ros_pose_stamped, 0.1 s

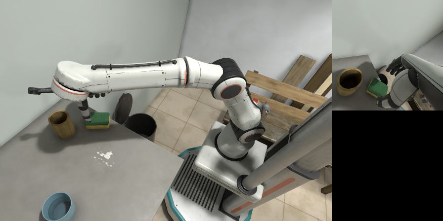R 632 302 1032, 0 0 -100, 55 -83 0, 96, tips 21 8 177, 30 125 178, 6 125 178, -18 126 173, -39 128 154. Camera 208 624 1654, 21 -58 -78, -87 -48 12
pose: {position: {x: 0.6319, y: 0.3024, z: 1.0322}, orientation: {x: -0.957, y: -0.289, z: -0.001, w: 0.002}}
gripper: {position: 0.0962}
thumb: {thumb_x: 0.0213, thumb_y: 0.0077, thumb_z: 0.1765}
index: {index_x: 0.0300, index_y: 0.1253, index_z: 0.1781}
middle: {middle_x: 0.0058, middle_y: 0.1251, middle_z: 0.1779}
ring: {ring_x: -0.0177, ring_y: 0.1259, ring_z: 0.1727}
little: {little_x: -0.0393, little_y: 0.1283, little_z: 0.1543}

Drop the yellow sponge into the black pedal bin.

pose: {position: {x: 0.6319, y: 0.3023, z: 1.0300}, orientation: {x: -0.957, y: -0.289, z: -0.001, w: 0.002}}
gripper: {position: 0.0963}
thumb: {thumb_x: 0.0214, thumb_y: 0.0083, thumb_z: 0.1763}
index: {index_x: 0.0300, index_y: 0.1255, index_z: 0.1781}
middle: {middle_x: 0.0058, middle_y: 0.1253, middle_z: 0.1779}
ring: {ring_x: -0.0177, ring_y: 0.1257, ring_z: 0.1726}
